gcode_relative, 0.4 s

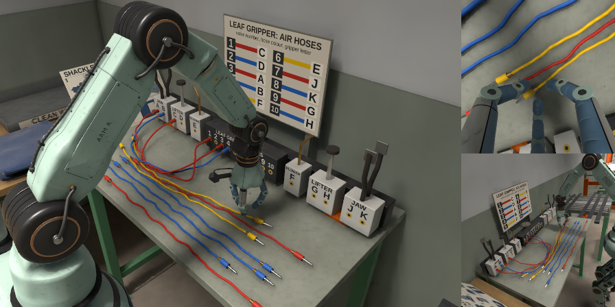R 456 -47 56, -1 0 -100, 86 50 0, 30, tips 0 -23 147, 20 11 147, -21 12 147. Base. Camera -138 -591 752, 59 60 -54, 71 -70 0

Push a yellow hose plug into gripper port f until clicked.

G91 G1 X7.1 Y-9.8 Z-17.1 A0.1 B0.4 C-7.7 S30.3
